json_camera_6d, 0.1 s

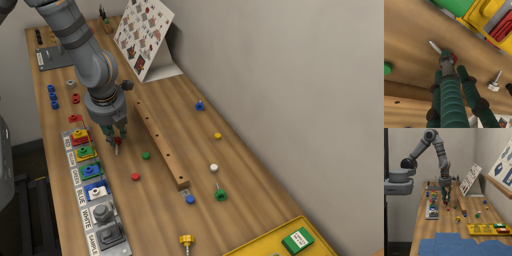R -237 26 869, -9 53 84, -98 13 -18, 30. Base. Camera 672, 4 -73 -69
{"arm": {"position": [-0.237, 0.026, 0.869], "rotation": [0.202, 0.840, -0.504, -0.975, 0.126, -0.181], "gripper": 0.030}, "base": [0.000, 0.000, 0.000]}

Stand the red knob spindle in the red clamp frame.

{"arm": {"position": [-0.237, 0.018, 0.861], "rotation": [0.448, 0.741, -0.501, -0.891, 0.320, -0.323], "gripper": 0.050}, "base": [0.000, 0.000, 0.000]}
